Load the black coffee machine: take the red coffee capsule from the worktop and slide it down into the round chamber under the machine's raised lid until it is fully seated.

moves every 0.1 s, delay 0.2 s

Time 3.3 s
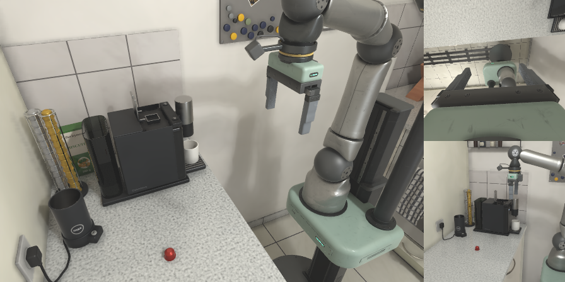C533 R540571381500600500461500592110e607545433

hold
R498503500
R494507499500500500493
R487514499500500501500
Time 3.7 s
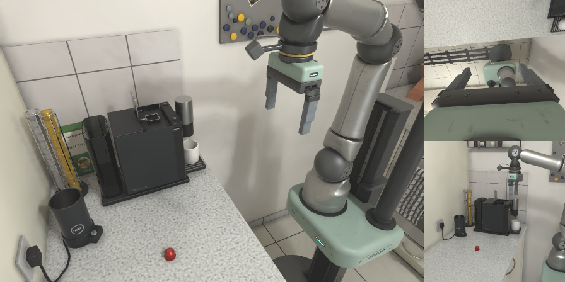C533 R540571381500600500461500592110e607545433

R479522498499500502492
R472530497498500503500
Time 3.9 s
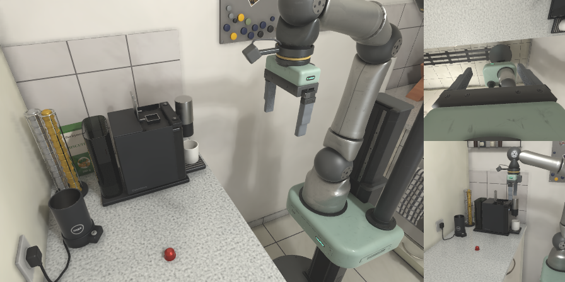C533 R538573381500600500461500592103e606544432

R467536497498500504493
R465538496499500504500
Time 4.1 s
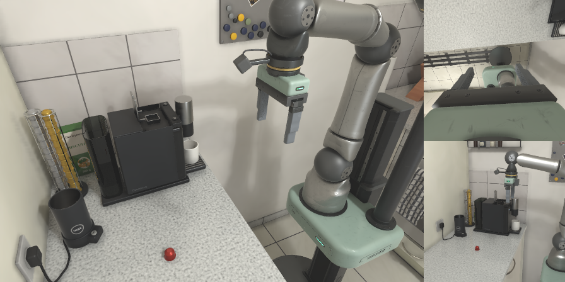C533 R532579380498600499461500592095e605544432

R464538496498500505493
R464538496498500505500
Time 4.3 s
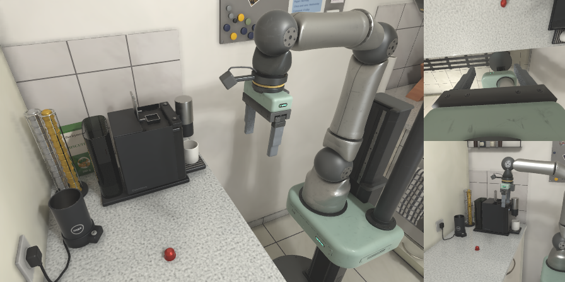C533 R525587379495600498461500592088e603544431

R465538497498500505494
R464539496498500505500
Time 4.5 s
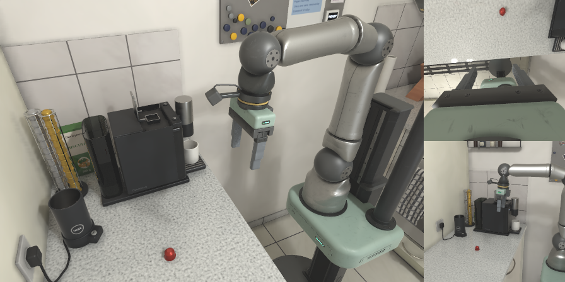C533 R517596378492600496461500592081e599544429

R465539496498499505493
R466539496498500505500
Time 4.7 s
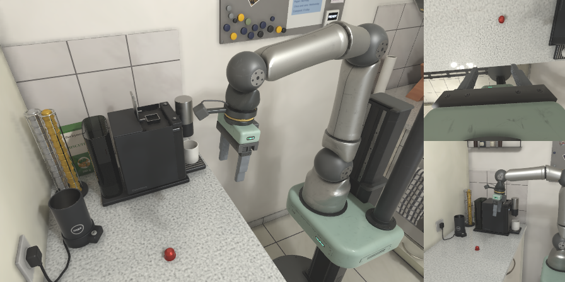C533 R509605377488599495461500592075e595544427

R467540496498500505493
R467541496498500505500
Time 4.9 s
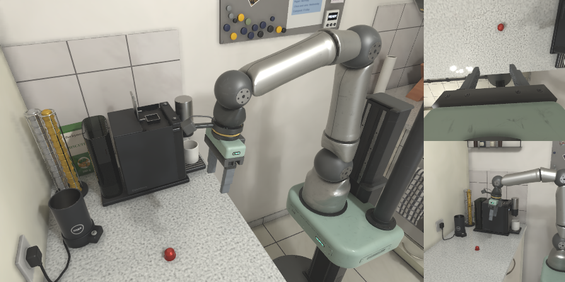C533 R501614377485599494460500592068e590545424

R468542497498500505493
R469542497498500505500
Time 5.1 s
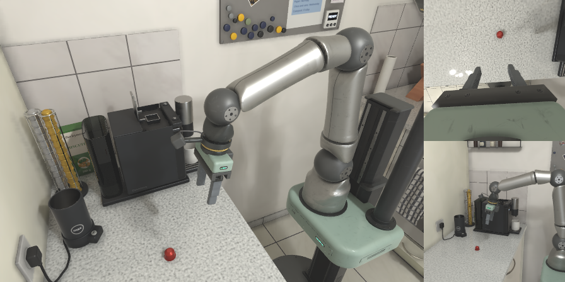C533 R494623376482598492460500592061e584545422

R471543497498500504500
R473544497498500503500
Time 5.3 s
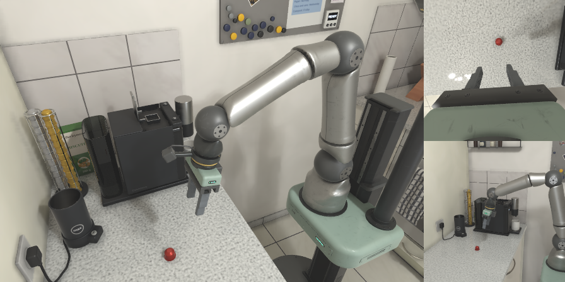C533 R488630375479597491460500592054e578547419

R474545497
R477545498
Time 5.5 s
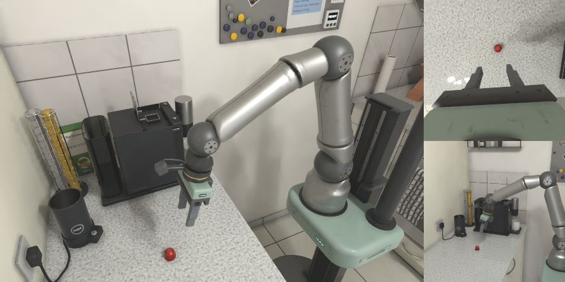C533 R480642374476597490460500592054e571549417

R480544498500500501497
R485537498
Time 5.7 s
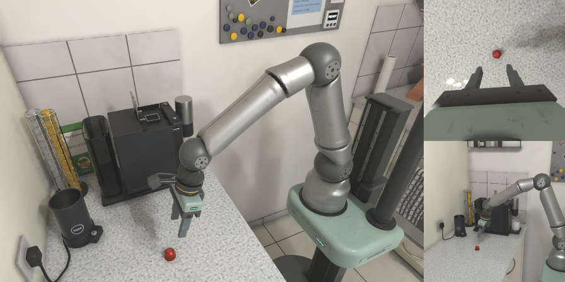C533 R475652374476596489460500592054e564552414

R490528498
R495517499
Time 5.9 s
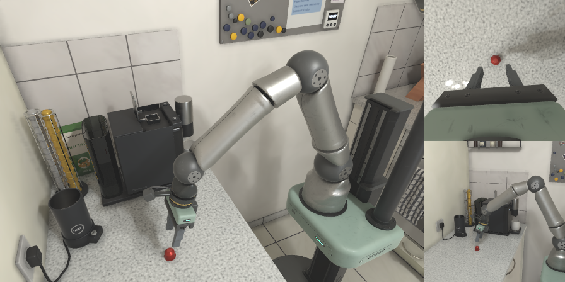C533 R471662373475596489460500592051e557555411

R498507500
R500502500
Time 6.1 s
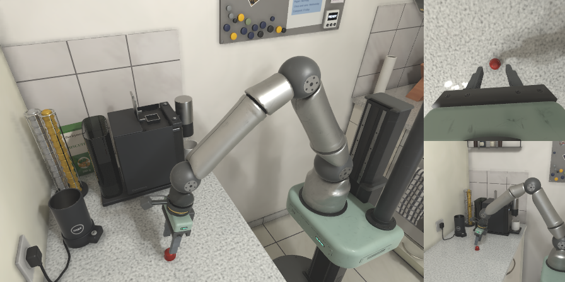C533 R469667373475596489460500592051e552558409

hold
R500500500
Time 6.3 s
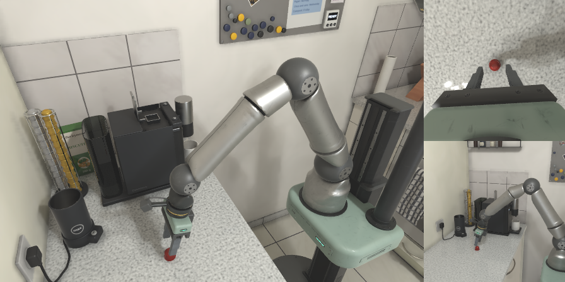C533 R468668373475596489460500592051e551559409

hold
R500500500500500500496
R500502500
R500506500500500500495
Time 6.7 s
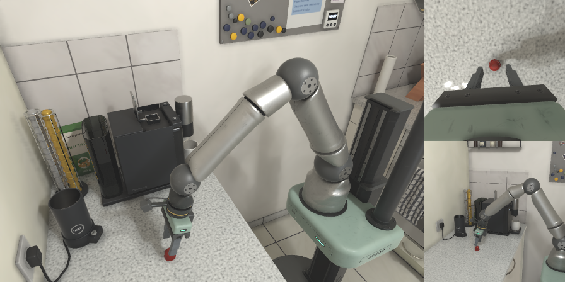C533 R468668373475596489460500592051e551559409

R499511500
R499515499
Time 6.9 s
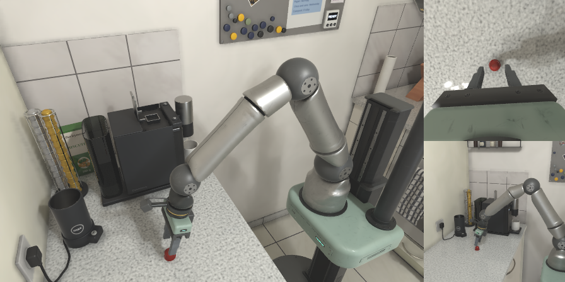C533 R468669373475596489460500592047e551559409

R499516499
R500512500
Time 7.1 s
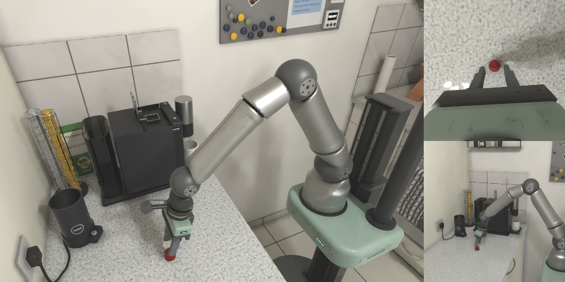C533 R468671373475596489460500592042e549560408

R500507500
hold
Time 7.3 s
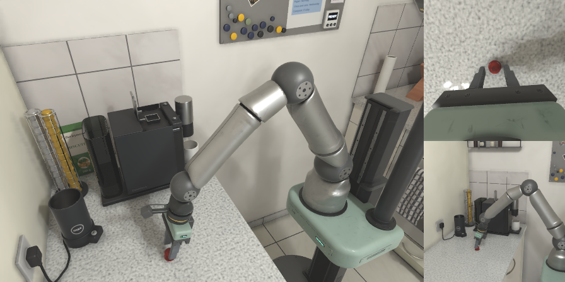C533 R468675373475596489460500592042e548561408

hold
hold
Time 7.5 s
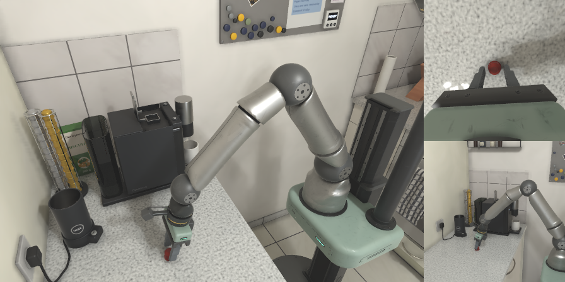C533 R468676373475596489460500592042e547562407

R500500500500500500497
R500500500500500500496
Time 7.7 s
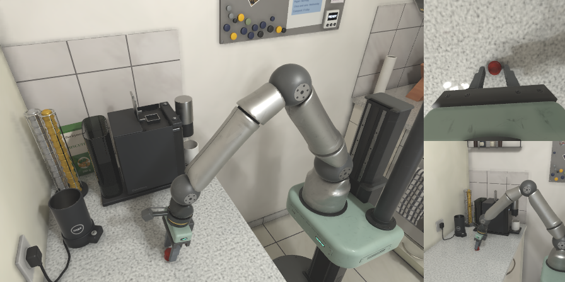C533 R468677373475596489460500592042e547562407

hold
R500500500500500500497
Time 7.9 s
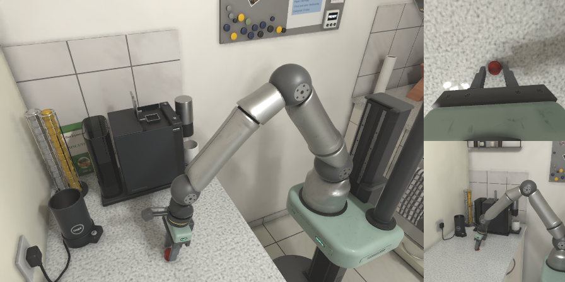C533 R468677373475596489460500592038e547562407

hold
R500500500500500500497
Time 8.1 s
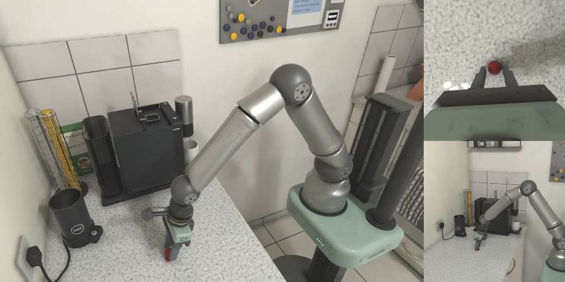C533 R468677373475596489460500592035e547562407

hold
R500500500500500500497
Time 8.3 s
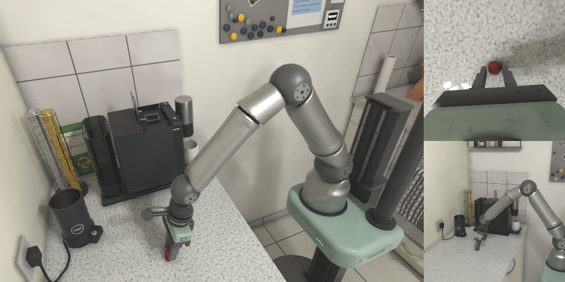C533 R468677373475596489460500592032e547562407

hold
R500500500500500500497
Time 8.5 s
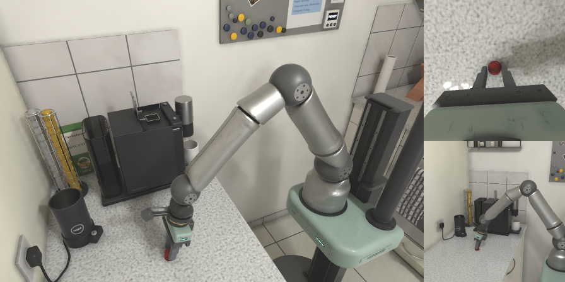C533 R468677373475596489460500592029e547562407

hold
hold
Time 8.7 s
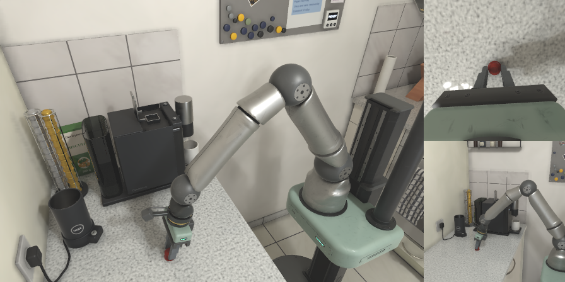C533 R468677373475596489460500592027e547562407

R500498500
R500493500
R500485501
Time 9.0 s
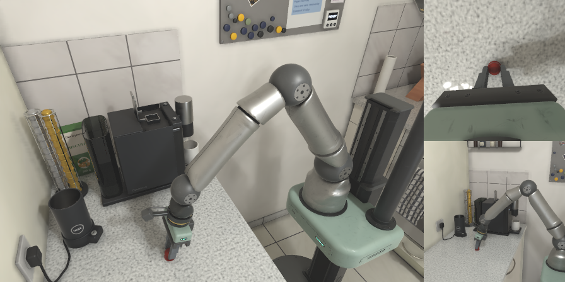C533 R468677373475596489460500592027e547562407

R500473502
R499462505
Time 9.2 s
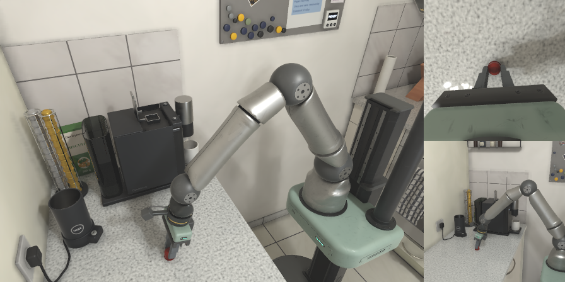C533 R468676373475596489460500592027e547561407

R499454510
R499451516
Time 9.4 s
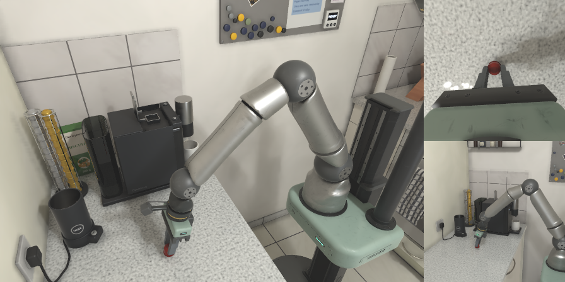C533 R468670373475596489460500592027e550559409

R498451523
R498453527
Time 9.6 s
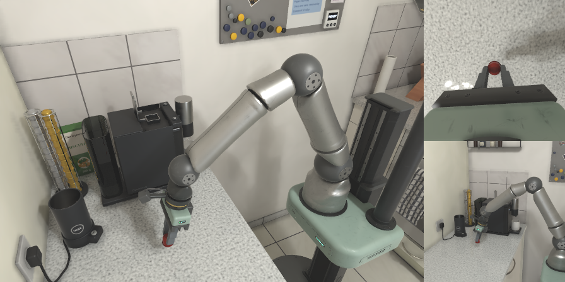C533 R468659375475596489460500592027e555556412

R497455529
R497455530
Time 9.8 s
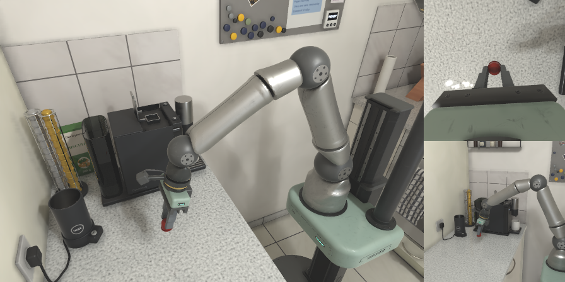C533 R468648380475596489460500592027e559553415

R498455530
R498455530
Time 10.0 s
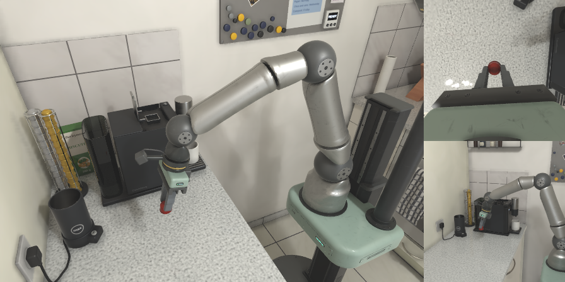C533 R467638387475596489460500592027e563551419

R497456532
R495459535
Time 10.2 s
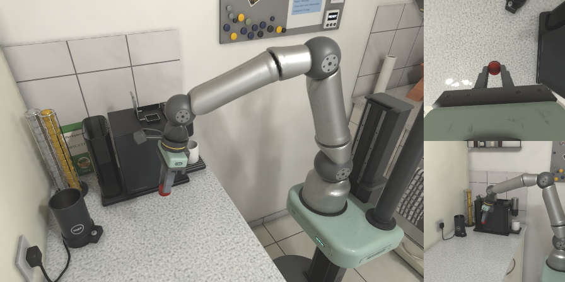C533 R466628394475596489460500592027e567550421

R493463538
R491468541
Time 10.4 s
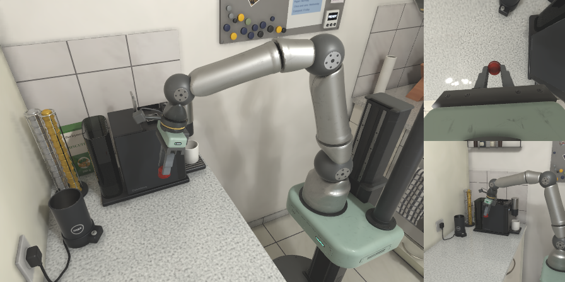C533 R466618401475596489460500592027e569549423

R489475546
R487482549
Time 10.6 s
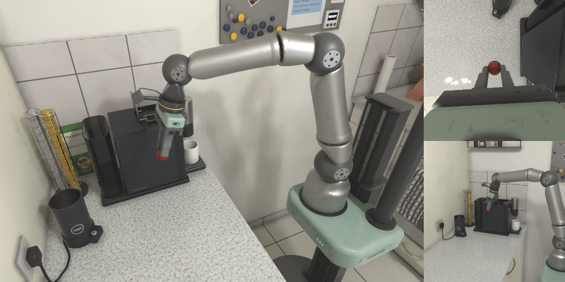C533 R464609409475596489460500592027e569549425

R485489550
R483495551
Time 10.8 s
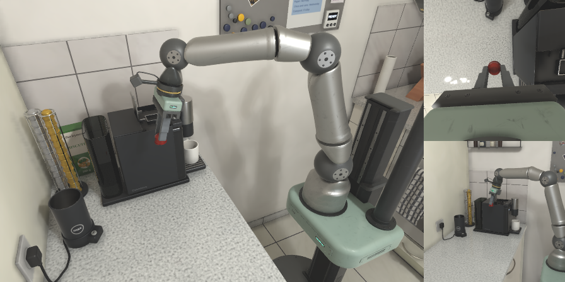C533 R462603419475596489460500592027e567549427

R482499551
R483502551
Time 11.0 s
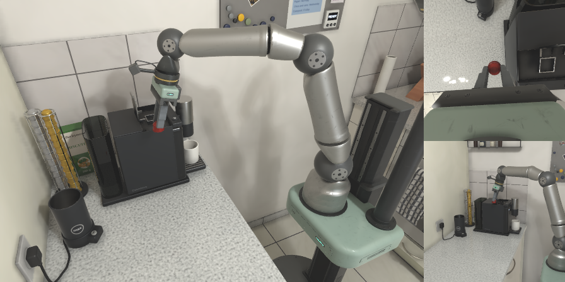C533 R459600431475596489460500592027e564551430

R483503549
R484503546
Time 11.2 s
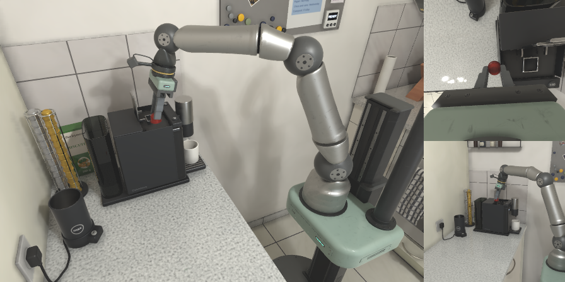C533 R455600442475596489460500592027e558553433

R488503536
R492502525
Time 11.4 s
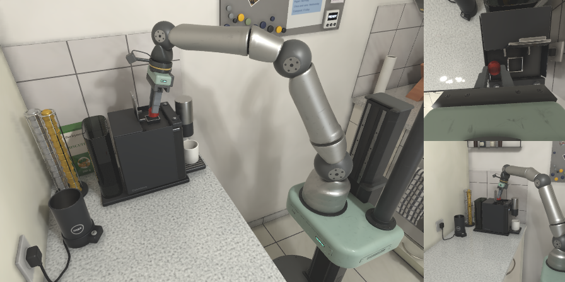C533 R451600453475596489460500592027e552556437

R495500512
R498500505
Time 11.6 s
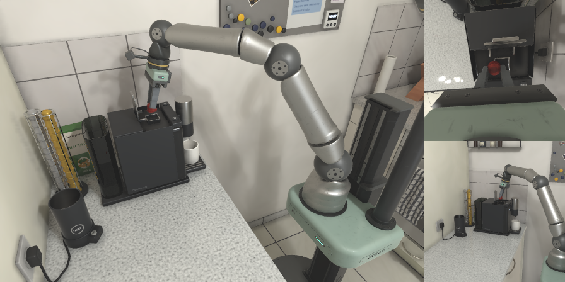C533 R448601462475596489460500592027e548559441

hold
hold
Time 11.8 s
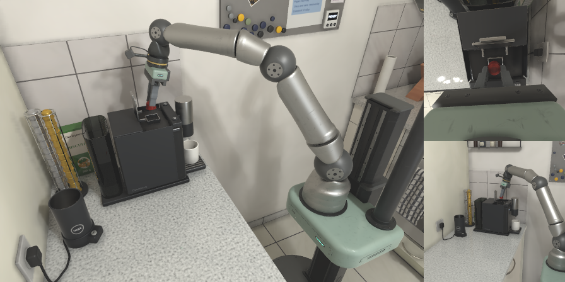C533 R447601465475596489460500592027e546561442

hold
R500506500
